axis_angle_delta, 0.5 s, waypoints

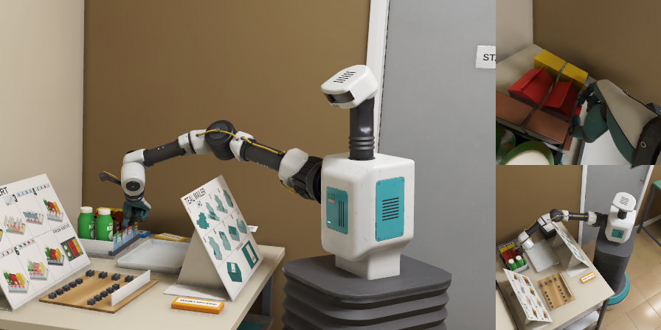R 352 -753 927, 14 -14 -98, -67 -74 1, 15, tips 17 26 107, 17 66 109, 6 45 63, -10 42 56, -22 41 51. Base. Camera 1160 1305 1470, -52 -84 -14, -86 52 5

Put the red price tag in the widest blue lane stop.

rotation: 0.83 0.39 0.40 0.8; gripper: 2.0; thumb: 0.0 -0.4 -0.1; index: 0.0 0.5 -0.1; middle: 0.0 -0.1 0.6; ring: 0.0 -0.1 0.3; little: 0.0 0.0 0.3
base: 0.0 0.0 0.0
